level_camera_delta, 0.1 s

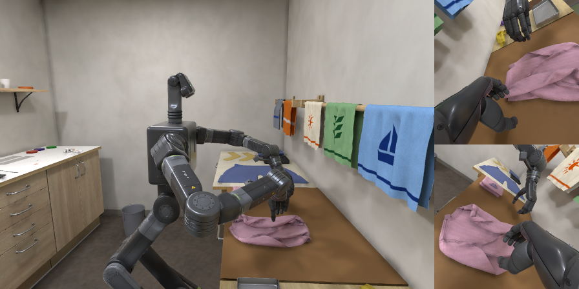R 222 462 974, 3 99 13, 29 -13 95, 34, tips 15 23 124, 21 71 125, 4 72 125, -13 73 121, -28 74 109. L 303 469 1216, 0 100 0, -42 0 91, 55, tips 15 -12 124, 21 -82 126, 4 -81 125, -13 -82 122, -28 -85 109. Base. Camera 1390, 0 18 98, 100 1 0

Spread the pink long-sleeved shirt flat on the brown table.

R538514498502492499496t500503500i500498500m500499500r500499500l500500500 L515507482500508500501t500499500i500500500m500500500r500500500l500501500 B500500500
